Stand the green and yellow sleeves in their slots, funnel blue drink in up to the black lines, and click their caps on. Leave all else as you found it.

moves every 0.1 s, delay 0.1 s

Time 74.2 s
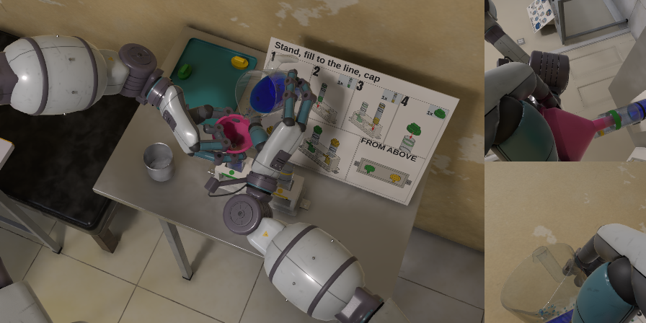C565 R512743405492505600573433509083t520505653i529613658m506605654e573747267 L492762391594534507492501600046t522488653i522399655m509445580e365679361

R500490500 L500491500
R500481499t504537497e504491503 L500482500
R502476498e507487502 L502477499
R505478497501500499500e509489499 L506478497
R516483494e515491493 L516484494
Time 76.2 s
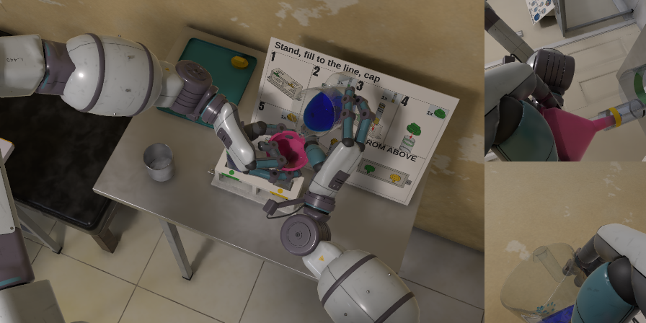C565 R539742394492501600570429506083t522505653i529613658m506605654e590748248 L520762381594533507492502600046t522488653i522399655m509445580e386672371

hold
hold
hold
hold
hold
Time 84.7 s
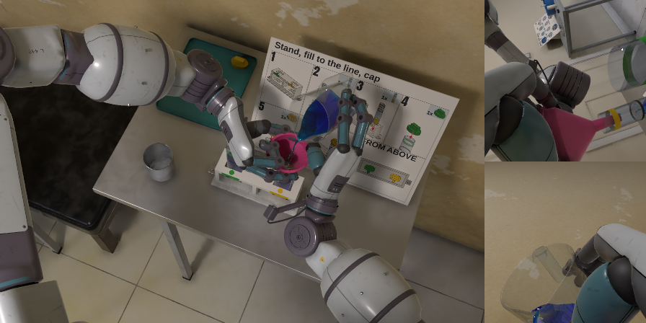C565 R538739393493490599558419496083t521505653i529613658m505605654e590747250 L520762380594533492508502600046t522488653i522399655m509444581e394671374

hold
R500499499501500500500
R500498499501500499500
hold
hold
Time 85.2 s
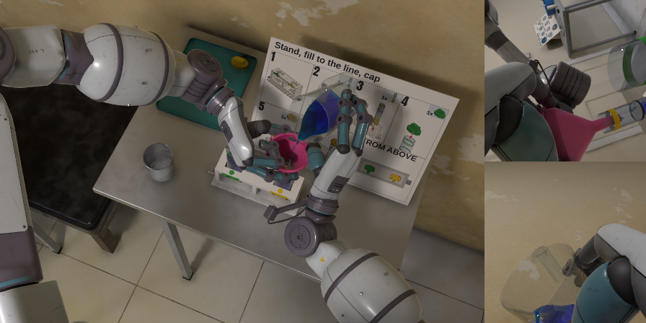C565 R538739392493489599558418495083t521505653i529613658m505605654e590746250 L520762380594533492508502600046t522488653i521399655m509444580e394671374

hold
hold
hold
hold
hold
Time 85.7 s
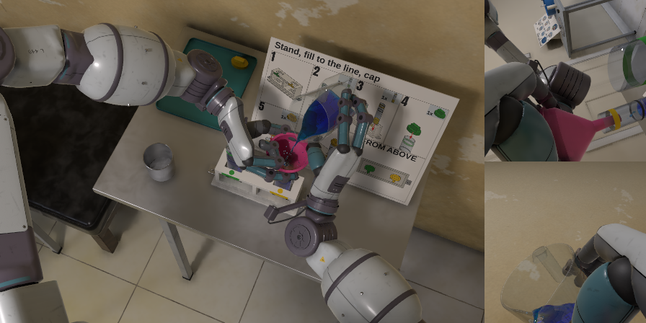C565 R538739392493489599558418495083t521505653i529613658m505605654e590746250 L520762380594533492508502600046t522488653i521399655m509444580e394671374

hold
hold
hold
hold
R500500500500500501500
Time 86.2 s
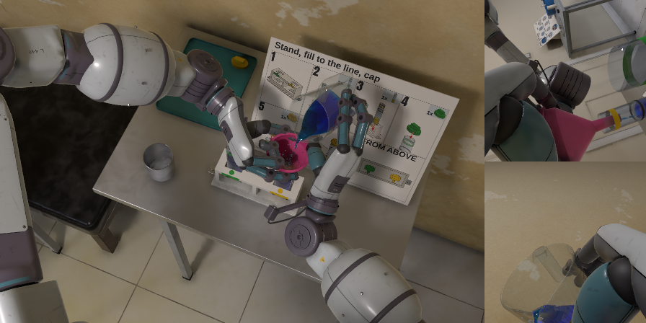C565 R538739392493489599558418495083t521505653i529613658m505605654e590746250 L520762380594533492508502600046t522488653i521399655m509444580e394671374

R500501500499500502500
R500502501495500505500
R501502501493500508500
R501502500493500509500e502501496
R501502499494500507500
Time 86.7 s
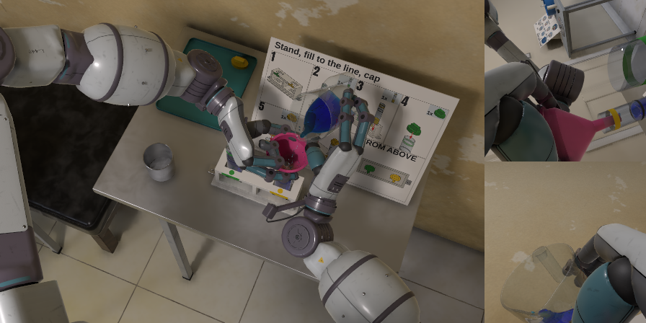C565 R539740393494497600566425502083t521505653i529613658m505605654e590748249 L520762380594533492508502600046t522488653i521399655m509444580e394671374

R500500500496500504500
hold
R500499500
hold
hold
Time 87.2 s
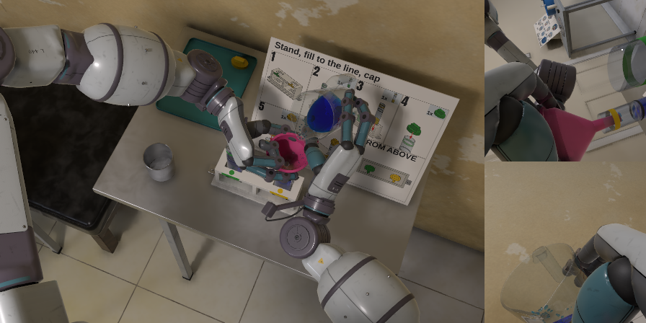C565 R539741393494501600569428505083t521505653i529613658m505605654e590748248 L520762380594533492508502600046t522488653i521399655m509444580e394671374

hold
hold
hold
hold
hold
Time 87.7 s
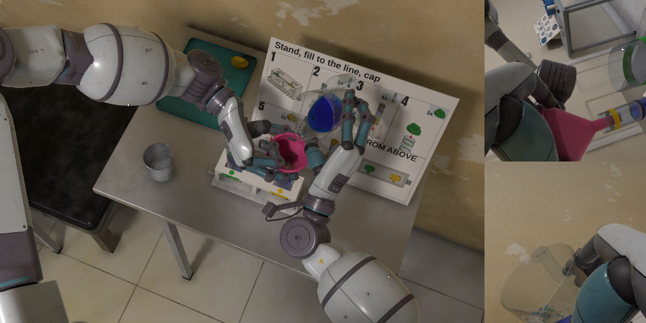C565 R539741393494500600569427505083t521505653i529613658m505605654e590748248 L520762380594533492508502600046t522488653i521399655m509444580e394671374

hold
hold
R505491497 L500489500
R510482493 L499479501500501500500
R515474489e516486490 L493477508500505500500
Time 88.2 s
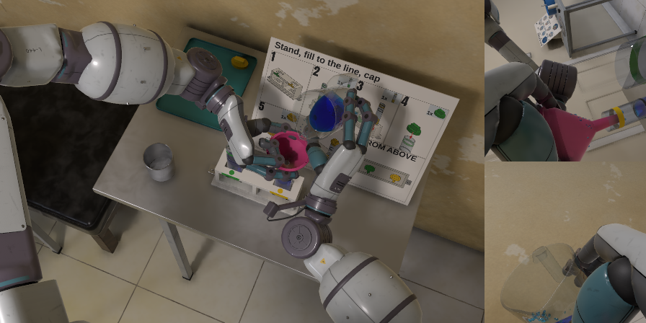C565 R541739392494501600569428505083t521505653i529613658m505605654e591747247 L520759381594533492508502600046t522488653i521399655m509444580e394670374

R516477487e518485487 L486483517500508500500
R513497485498498502500e515493482 L478495530500510500500
R509519484495496504500e512502477 L472507538500511499500
R507532483493494505500e511506475 L467515539499510499500
R506530483493493505500e510505474 L463516534499509500500
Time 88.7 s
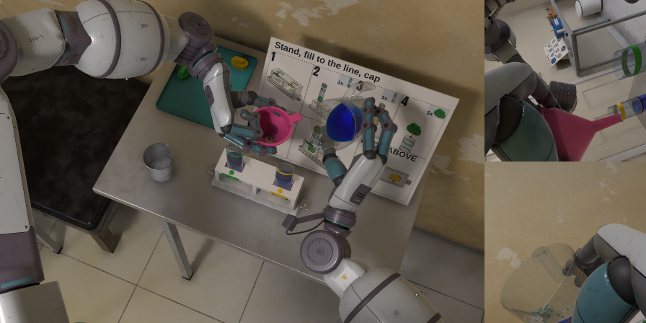C565 R547740383488507599572432513083t521505653i529613658m505605654e600744236 L506756395591532475525502597046t521488653i521399655m509444580e398670375

R508528481492493506500e507513468 L459518527500507500500
R510527479491494507500e503523461 L457520519500506499500t499493500i501507500
R513527478491494508500e501526457 L454522511500504499500
R514525479491493508500e500523457 L453522506500503499500
R515525479490493508500e499519458 L451522500500501500500t500491500i501508500
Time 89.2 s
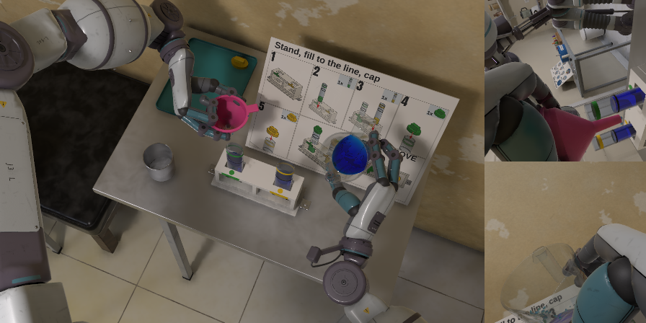C565 R552754374476519595577444531083t520505653i529613658m505605654e602752220 L485765404589531467534502594046t520488653i521399655m509444580e398676376

R516526480490494508500e498517461 L451521495i501509499m500500499
R516524480490495507500e501508466 L452519490500498500500t501490499
R515526480489495508500e503503470 L452518486499495500500
R515525483490496508500e504499476 L455512485499492500500t501491500i501508500
R514525485490497507500 L458508485500489500500t501494500i501505500
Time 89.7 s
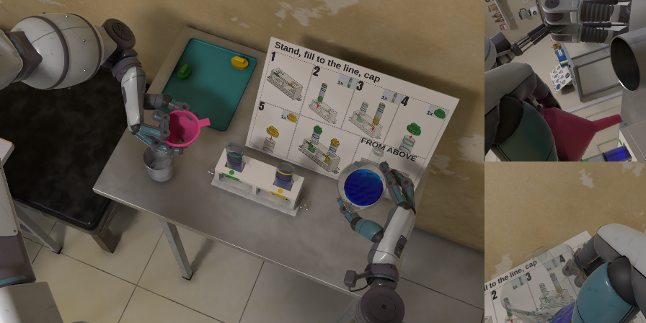C565 R560771362461534586580466550083t520505653i529613658m505605654e603759198 L457776399591531473528503596045t521487653i522399655m509444579e375683368

R512526487490497507500 L469512488500489500500t500496500i500504500m500500502
R512528488489497507500 L481520492499491500500i500504500m500501504
R512533490488498507500e513479496 L492528497499495500500m500501505
R511534492488498507500e513478501 L499533500t501495500i500505500
R509535494488499506500e509483503 L501532501t501494500i500506500
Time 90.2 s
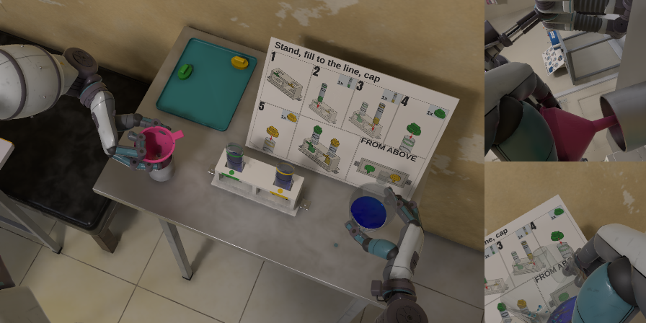C565 R565787356452544576580488558083t520505653i529613658m505605654e609750194 L447788395594530485515504599046t521488653i522398655m509446584e366689363

R507534494490499505500e506489505 L500527500t501493500i500507500m500500499
R502528496494499503500e501496504 L499519499
R500525497 L499515499m500500498
R500517499499500500500 L500508500t500494500i500505500
R500515499 Lt501495500i501504500
